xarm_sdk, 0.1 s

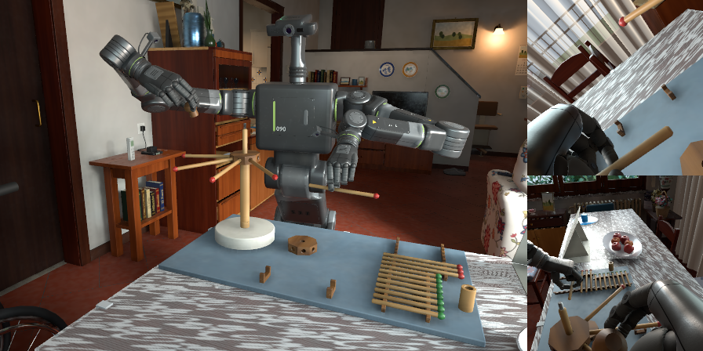R 489 -200 409, -51 39 -76, 53 85 8, 30, tips 16 25 124, 24 69 125, 6 69 125, -10 43 56, -22 42 51. L 425 192 181, 18 -1 -98, -98 12 -18, 0, tips 18 -36 106, 19 -56 108, 6 -45 63, -10 -43 56, -22 -42 51. Base. Camera 1423 279 476, -93 -27 -24, -28 96 1
right.set_servo_cartesian([489.3, -199.9, 409.5, 173.9, -39.8, 151.9])
right.set_gripper_position(262)
right.move_thumb(15.7, 24.5, 124.1)
right.move_index(23.7, 69.2, 124.6)
right.move_middle(6.1, 68.9, 125.2)
right.move_ring(-9.7, 43.5, 55.5)
right.move_little(-21.9, 41.5, 50.9)
left.set_servo_cartesian([424.8, 192.0, 181.5, -169.4, 0.4, -96.8])
left.set_gripper_position(0)
left.move_thumb(17.8, -36.2, 105.8)
left.move_index(18.6, -55.9, 107.7)
left.move_middle(6.5, -44.8, 62.9)
left.move_ring(-9.9, -43.3, 55.7)
left.move_little(-22.0, -41.9, 51.0)
base.move(0.0, 0.0, 0.0)

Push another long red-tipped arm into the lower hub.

right.set_servo_cartesian([489.6, -200.2, 409.5, 173.8, -39.8, 151.9])
right.set_gripper_position(132)
right.move_thumb(16.2, 36.0, 121.4)
right.move_index(22.5, 64.1, 123.5)
right.move_middle(6.0, 63.3, 123.4)
right.move_ring(-9.8, 42.8, 55.8)
right.move_little(-21.5, 41.5, 50.9)
left.set_servo_cartesian([429.9, 132.5, 225.1, -174.7, 1.7, -94.7])
left.move_thumb(18.3, -41.3, 103.2)
left.move_index(19.6, -50.0, 104.7)
left.move_middle(6.5, -44.4, 63.0)
left.move_ring(-10.1, -42.8, 55.7)
left.move_little(-21.6, -42.0, 51.2)
base.move(0.0, -0.1, 0.0)
